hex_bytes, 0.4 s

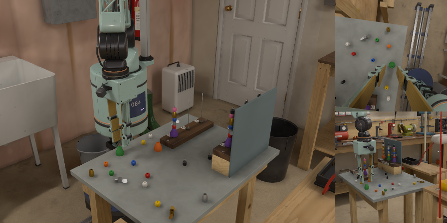R -165 613 1065, 1 100 1, -73 0 69, 44. Camera 682, 0 43 90, 100 -1 0

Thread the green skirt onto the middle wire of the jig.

84A81E827800800800C0A
